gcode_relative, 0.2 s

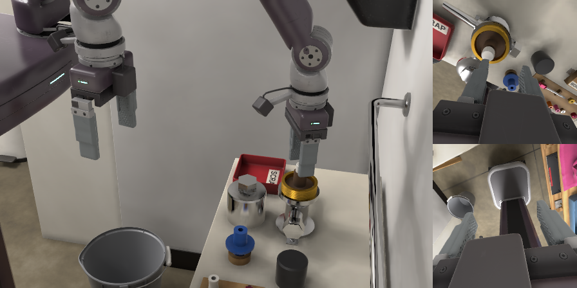R 287 13 318, 0 0 -100, 0 -100 0, 94. L 529 268 180, 1 -1 -100, 56 -83 1, 48. Camera 731 -605 758, -34 78 -52, 92 40 1

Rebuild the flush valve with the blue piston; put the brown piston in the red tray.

T1 G91 G1 X-0.2 Y0.4 Z0.0
T2 G91 G1 X-5.2 Y22.0 Z-21.1
